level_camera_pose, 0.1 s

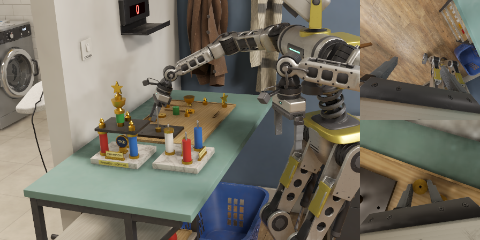R -158 771 2209, -42 91 -7, -19 -1 98, 37. L 274 564 1386, 0 100 0, -26 0 96, 110. Base. Camera 793, -2 34 94, 100 5 0
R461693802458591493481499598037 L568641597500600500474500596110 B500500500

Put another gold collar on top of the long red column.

R461685802458591493481499598000
